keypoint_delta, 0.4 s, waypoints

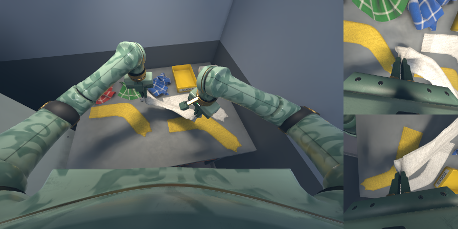R 114 437 255, -1 100 8, -62 -7 78, 4. L -135 440 364, -1 100 3, 100 1 7, 5. Base. Head 0 60. Camera 1384, 0 87 50, 100 0 0

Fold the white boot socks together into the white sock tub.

R500500500503500497497500504 L500500500504500501495500500 B500500500
